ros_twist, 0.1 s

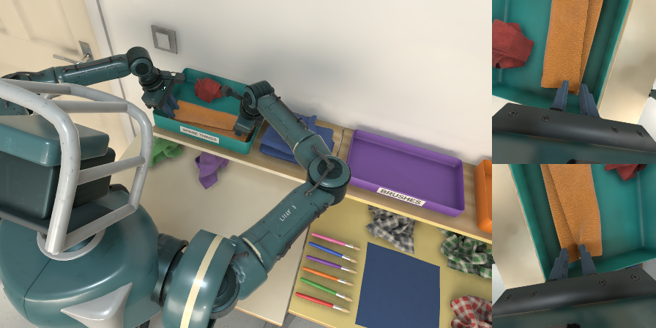R 582 -100 372, 22 26 -94, 97 0 23, 22. L 571 122 375, 21 -27 -94, -98 -1 -21, 22. Base. Camera -127 -306 1167, 59 14 -80, 33 -94 7

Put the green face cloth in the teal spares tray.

right_twist: {linear: {x: -0.015, y: 0.005, z: 0.119}, angular: {x: 0.02, y: -0.09, z: 0.00}}
right_gripper: {position: 0.026}
left_twist: {linear: {x: 0.000, y: -0.005, z: 0.128}, angular: {x: 0.00, y: -0.10, z: 0.01}}
left_gripper: {position: 0.026}
cmd_vel: {linear: {x: 0.000, y: 0.000}, angular: {z: 0.00}}
